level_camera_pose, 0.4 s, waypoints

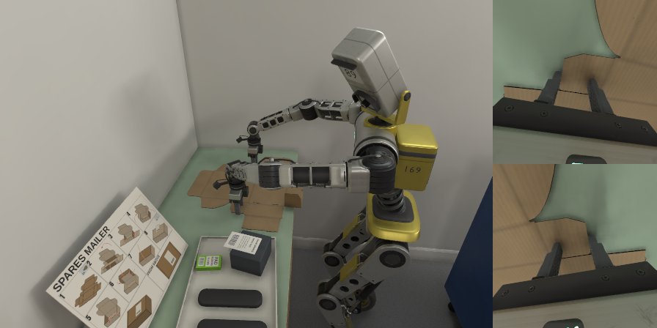R 1 847 1384, -2 100 -6, 21 7 98, 46. L -72 847 1037, 1 100 7, 21 -7 98, 46. Base. Camera 1641, -3 52 86, 100 5 0
R500712596498600494521507598046 L482712509501600507521493598046 B500500500

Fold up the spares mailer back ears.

R500711593498600490520510597045 L483711512502600510521490597045
